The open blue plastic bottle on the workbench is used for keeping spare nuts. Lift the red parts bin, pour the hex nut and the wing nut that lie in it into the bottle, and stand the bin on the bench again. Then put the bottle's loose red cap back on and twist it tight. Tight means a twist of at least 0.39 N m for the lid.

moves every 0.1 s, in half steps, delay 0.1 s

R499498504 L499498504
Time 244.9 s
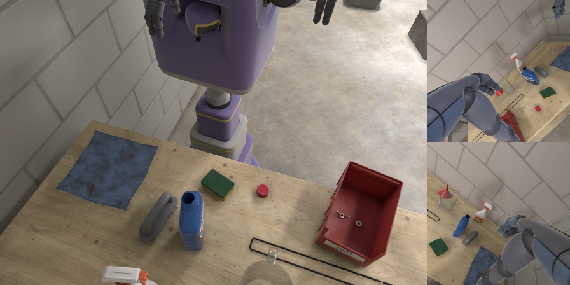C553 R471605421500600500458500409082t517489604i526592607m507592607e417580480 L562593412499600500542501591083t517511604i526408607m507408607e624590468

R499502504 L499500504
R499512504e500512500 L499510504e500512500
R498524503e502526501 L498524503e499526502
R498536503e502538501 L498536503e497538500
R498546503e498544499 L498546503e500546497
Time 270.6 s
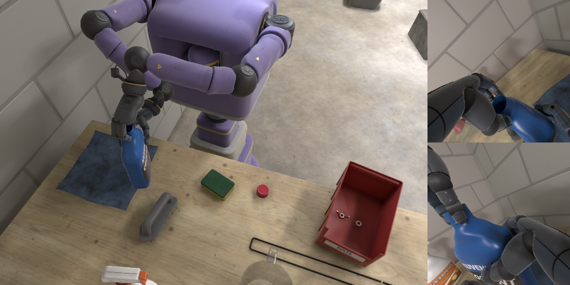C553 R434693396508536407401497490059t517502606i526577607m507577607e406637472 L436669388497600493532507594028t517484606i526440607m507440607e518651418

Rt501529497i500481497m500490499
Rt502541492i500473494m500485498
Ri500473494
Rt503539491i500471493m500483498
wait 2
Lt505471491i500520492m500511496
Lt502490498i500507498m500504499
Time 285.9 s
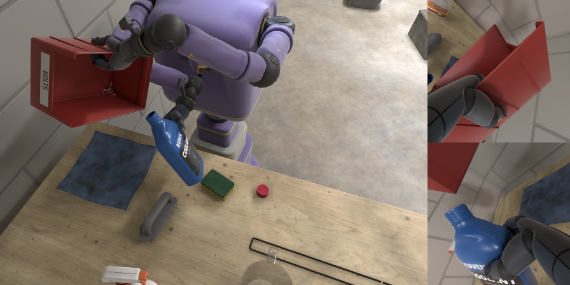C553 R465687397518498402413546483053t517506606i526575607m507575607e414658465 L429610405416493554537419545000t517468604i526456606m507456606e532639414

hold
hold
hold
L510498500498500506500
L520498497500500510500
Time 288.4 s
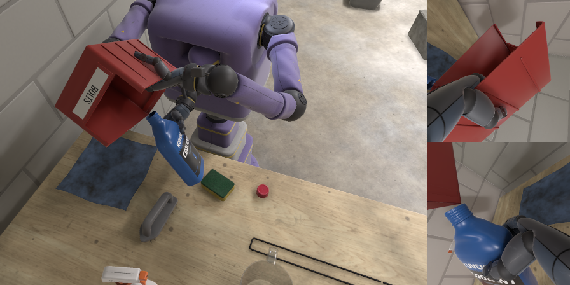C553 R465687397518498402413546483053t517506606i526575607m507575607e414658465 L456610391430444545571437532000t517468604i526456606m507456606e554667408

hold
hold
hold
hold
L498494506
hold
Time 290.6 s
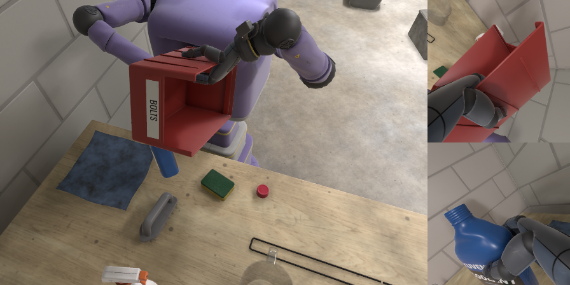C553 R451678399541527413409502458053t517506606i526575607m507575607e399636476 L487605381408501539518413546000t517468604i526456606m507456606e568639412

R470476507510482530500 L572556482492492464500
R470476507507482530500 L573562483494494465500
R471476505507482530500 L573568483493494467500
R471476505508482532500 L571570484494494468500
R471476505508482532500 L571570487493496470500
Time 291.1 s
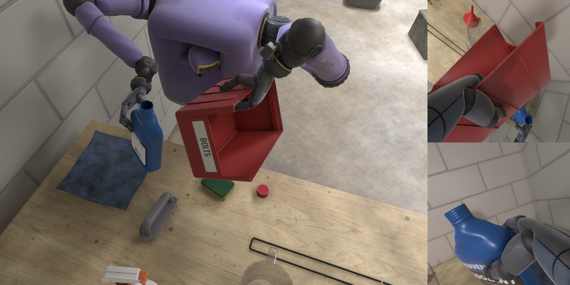C553 R443673400545546423420481442053t517506606i526575607m507575607e392625486 L507623374411533532487415551000t517468604i526456606m507456606e578640415

R470476507508482529500e478484536 L571572487493496470500e541514512
R470476507508482529500e472496534 L572570485494494468500
R470476507508482532500e476494532 L569568485493494467500
R470476507508482532500e484490531 L569572485493494467500
R471478505507484530500e489488527 L571572487493494470500
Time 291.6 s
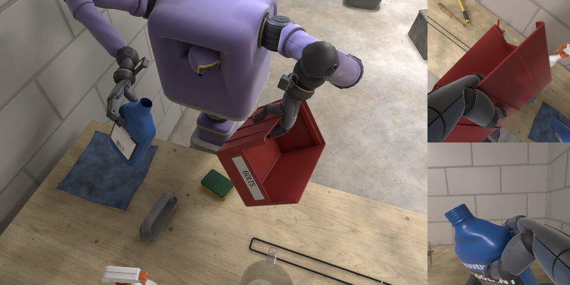C553 R436668401541565435440466428053t517506606i526575607m507575607e387620497 L527644369423558525461425554000t517469604i526456606m507456606e590645418

R472478504507482530500e493486525 L570572488495494471500
R472476506508482532500e497482523 L569572490495496471500
R472478506510484530500e501480521 L569574490495496471500
R475480506506484528500e505480516 L567574491494494472500
R480484507506486522500e507482513 L567576491494494472500
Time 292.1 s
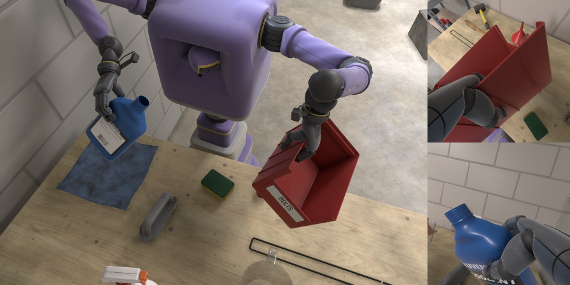C553 R428663401530579447463458417053t517506606i526575607m507575607e385615504 L546666365440578519440441554000t517469604i526456606m507456606e600652423

R484486505503490515500e507486508 L567576491493496470500
R492492504501496508500e504494501 L567574491495496471500
L566574493494494472500
R499498504 L566576493494494472500
R499498504500500500500 L565574492494496472500
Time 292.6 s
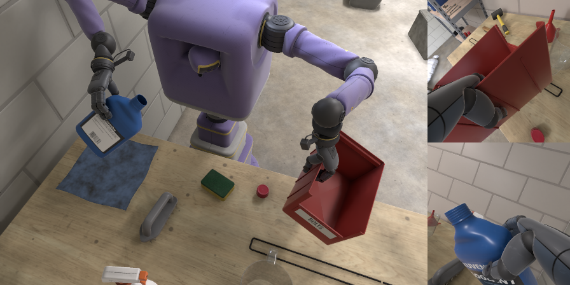C553 R426662402525583450472457414053t517506606i526575607m507575607e386612506 L565689361460591512425460553000t517469604i526456606m507456606e607657429

L566574490494496472500
L566576493494494472500
L566576493494494472500
L562578492495496474500
L545580494496496479500
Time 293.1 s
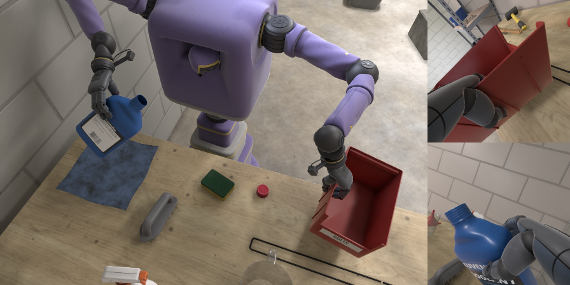C553 R426662402525583450472457414053t517506606i526575607m507575607e386612506 L584712358483598507416482550000t517469604i526456605m507456605e611662433

L526580500495498486500
R496496505 L510564503
L502546504500500497500t501478490i500516489m500509495
L498522503t500492497i500506497m500503498
R499498504 Lt500501500i500499500m500499500
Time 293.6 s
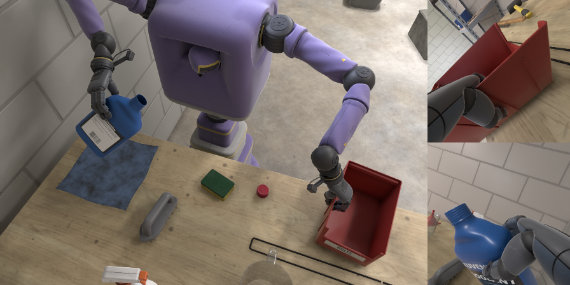C553 R425662402525583450472457414053t517506606i526575607m507575607e386612507 L589730357491599505414489550000t517469604i526456606m507456606e610667433

Lt500503500i500497500m500497500
Lt500505500i500495500m500495500
Lt500517500i500480500m500480500
Lt500519500i500480500m500483500
Lt500519500i500486500m500487500
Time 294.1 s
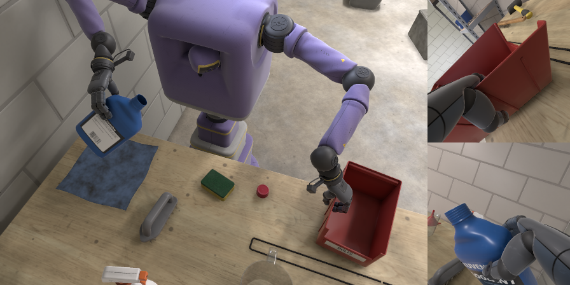C553 R425662402525583450472457414053t517506606i526575607m507575607e386612506 L589730357491599505414490550020t517479605i526443606m507443606e610667432

Lt500509500i500496500
Lt500500501
Lt500495501
Lt500493500
Lt500495500
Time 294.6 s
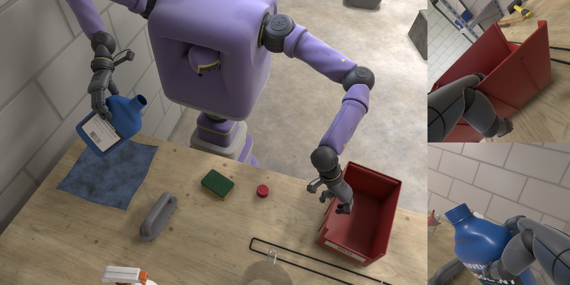C553 R425662402525583450472457414053t517506606i526575607m507575607e386612506 L589730357491599505414489550038t517488606i526435606m507435606e610667432

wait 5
L499498504
hold
L498494506
L498476506
L498450503
L499422502
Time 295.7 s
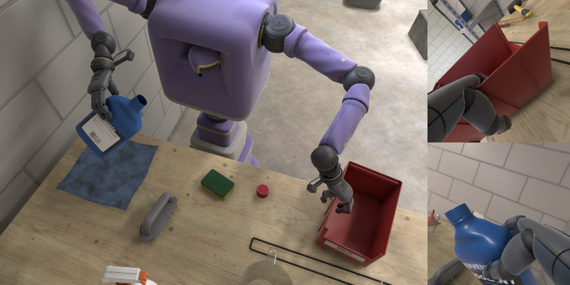C553 R425662402525583450472457414053t517506606i526575607m507575607e386612506 L589728357491599505414489550034t517484605i526435606m507435606e610667433

L495404504e503474500
L479398511498504499500
L457406520498510499500t500507500i500493500m500493500
L431436530498516496500t500517500i500483500m500483500
L409468536496522495500
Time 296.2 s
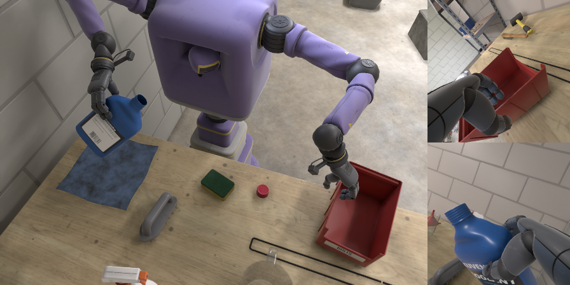C553 R425662402525583450472457414053t517506606i526575607m507575607e386612507 L585705359491600505416490553036t517485605i526434606m507434606e612661433

L398490540496524495500i500489500m500489500
L396500543497524498500
L396504543497526498500e471498472
L399508543496526495500
L401518540496524495500
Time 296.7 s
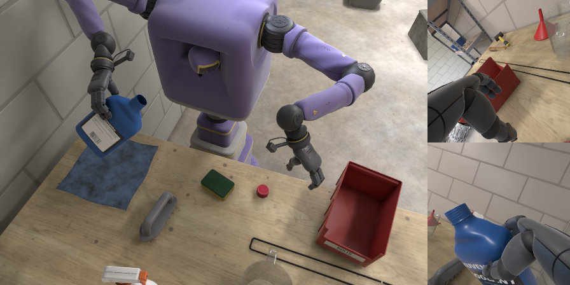C553 R425662402525583450472457414053t517506606i526575607m507575607e386612506 L559702369496600503429496570067t517501605i526418606m507418606e606661428

L409536539497522498500
L432558529498516499500
L457574520498510499500
L481570511
L495552506
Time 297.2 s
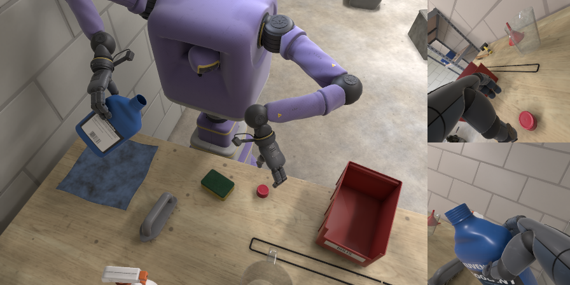C553 R425662402525583450472457414053t517506606i526575607m507575607e386612507 L538715376500600500442500581068t517502605i526418606m507418606e597667421

L500526503
L500508503
hold
L500496503
hold
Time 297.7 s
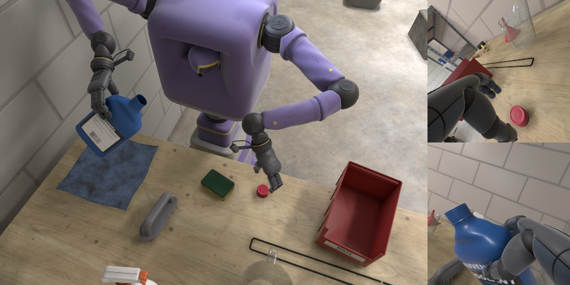C553 R425662402525583450472457414053t517506606i526575607m507575607e386612507 L538723377500600500442500582068t517502605i526418606m507418606e596670421

hold
L500496500
hold
L500496500
hold
L500496503
hold
L502508504
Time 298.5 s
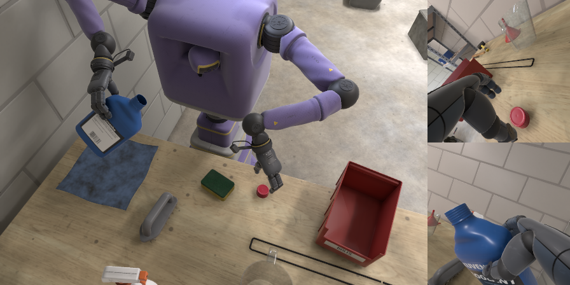C553 R425662402525583450472457414053t517506606i526575607m507575607e386612507 L538722376500600500442500582068t517502605i526418606m507418606e596670421

L504530505
L504552505e496514499
L502564507e491518498
Rt505539491 L501562506t500496500i500503500m500502500e491520498
L501554506t501485501i500510500m500506500
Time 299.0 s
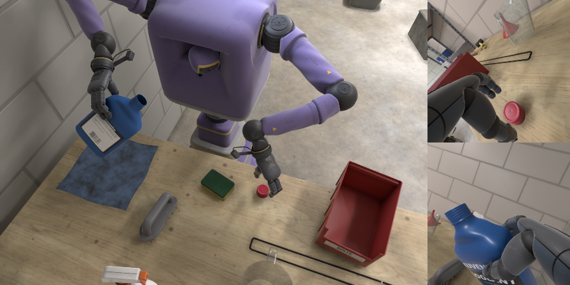C553 R425662402525583450472457414053t517506606i526575607m507575607e386612507 L538732377500600500442500581068t517502605i526418606m507418606e595672421

L500534503t500494501i500504500m500502500
L500512503t501483500i500513499m500507500
Lt500505499i500499500m500499500
hold
Lt499499499i500505500m500505500
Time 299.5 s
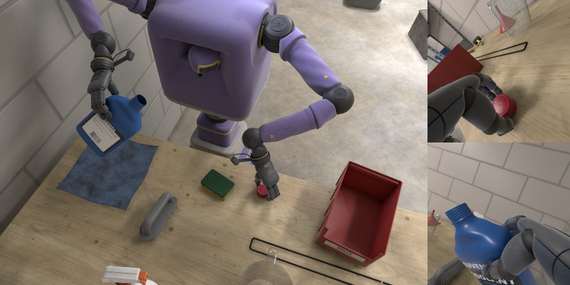C553 R425662402525583450472457414053t518506606i526575607m507575607e386612507 L539741377500600500442500582046t517488606i526426606m507426606e594676421

Lt499497500i500505500m500505500
Lt500495500
Lt500496500i500505500m500505500
Lt500496500i500505500m500505500
Li500505500m500505500
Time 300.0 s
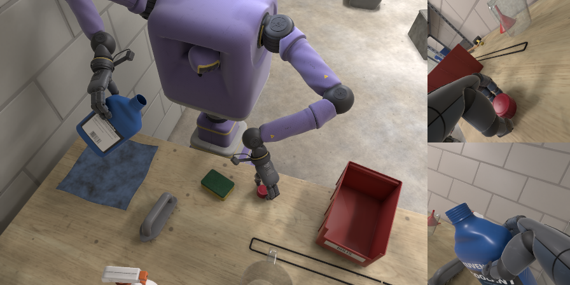C553 R425662402525583450472457414053t518506606i526575607m507575607e386612507 L539741377500600500442500582042t517489606i526431607m507431607e594676421

Lt500501500i500502500m500505500
Li500499500m500505500
Li500499500m500505500
Rt503539491 Lm500505500
hold
Lm500505500
Lt500498500i500501500m500501500
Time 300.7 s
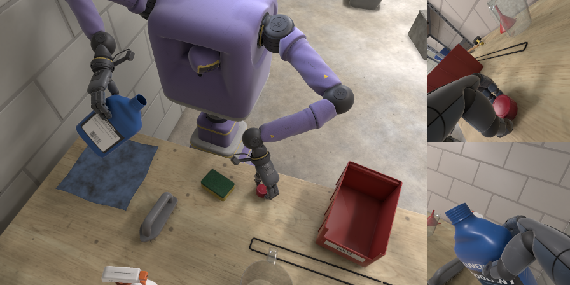C553 R425662402525583450472457414053t518506606i526575607m507575607e386612507 L539741377500600500442500582040t516490606i526434607m507435607e594676421

Lt501485498i500510497m500505498
Lt502476496i500515495m500509498
Lt502482497i500512496m500507498
Lt503481497i500513497m500507499
Li500514496
Lt504480496m500508498
Lt504479496i500515496
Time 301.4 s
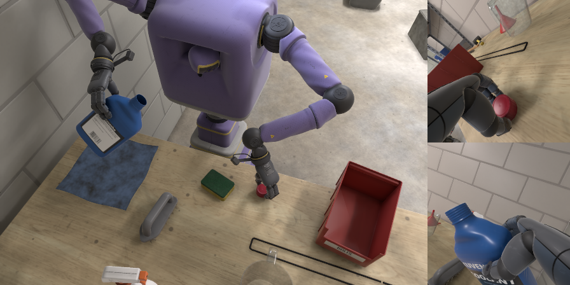C553 R425662402525583450472457414053t518506606i526575607m507575607e386612507 L539741377500600500442500582035t515487605i526436606m507436606e594676421

Lt505478495m500508498
L499488502500500503500t505477495i500516495
Rt502539491 L499472502501498506500t505476495m500509498
L500450500501496508500i500517495
L498428499505496514500t506475494i500518494
L496412499505494519500t506474494m500510498
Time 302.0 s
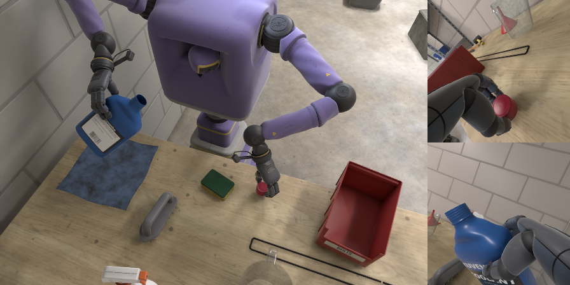C553 R425662402525583450472457414053t517506606i526575607m507575607e386612507 L538735377496600501441497581035t514487605i526436606m507436606e596674422

L494402501506492525500
L494400501506490528500t506473493i500519493m500510497
L493402502508490529500t506472493e517468511
L493404502508490532500t506471492m500511497e519466512
L492404501508490532500i500520493
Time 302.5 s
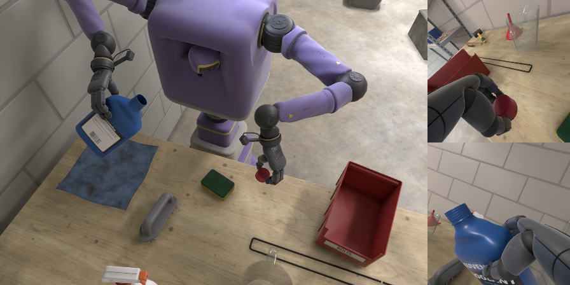C553 R425662402525583450472457414053t517506606i526575607m507575607e386612506 L536711377473596506438478575034t515487605i526437606m507437606e602665425

L490408503508490532500t507470492
L490406503508490532500t507469491i500521492
L492408504508490532500m500512497
L492410504507490530500t507468490i500522491
L492420504506490528500t508467490m500512496
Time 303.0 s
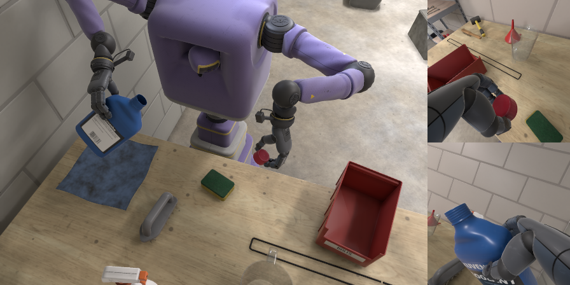C553 R425662402525583450472457414053t517506606i526575607m507575607e386612507 L533685377445583509442454567034t514486605i526437606m507437606e606659428

L493432502506492525500i500523491
L493452502505494516500t508466489m500513496
Li500524490
L498494503t508465488
L500498503t508464488i500525490m500514496
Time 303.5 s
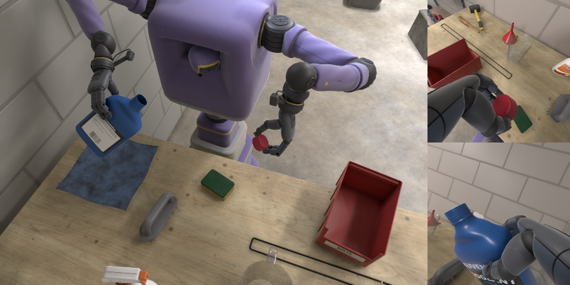C553 R425662402525583450472457414053t517506606i526575607m507575607e386612507 L531670377430571509447441561034t515486605i526437606m507437606e606657428

Lt508463487i500525489
hold
hold
L499500504
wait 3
L477488510496502502500
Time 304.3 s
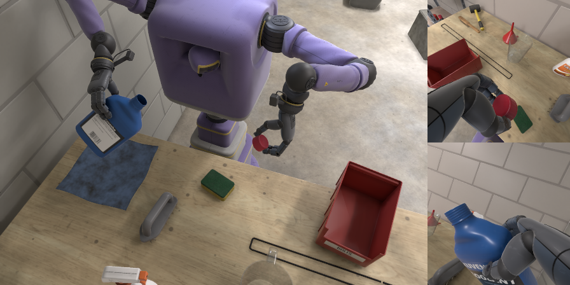C553 R425662402525583450472457414053t517506606i526575607m507575607e386612507 L531671377431571509447441561034t515486605i526437606m507437606e606657428

L451476521492502504500
L430466529489504504500e468486473
L419460533489504504500t510463487e459482471
L414458537486504505500e450480467
L412458536486504505500
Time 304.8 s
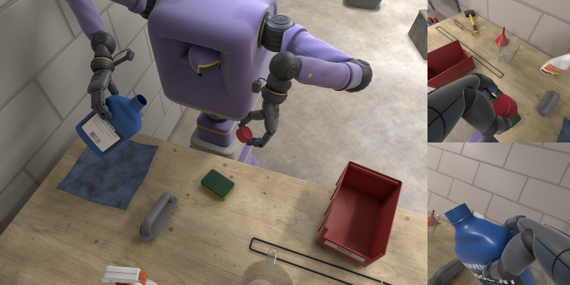C553 R425662402525583450472457414053t517506606i526575607m507575607e386612506 L518665382429570506450444566034t515486605i526437606m507437606e600654423

L412456536488504506500
L412458536488504506500
L412458536485504506500
L412458536485504506500
L414458537488504506500e425466483
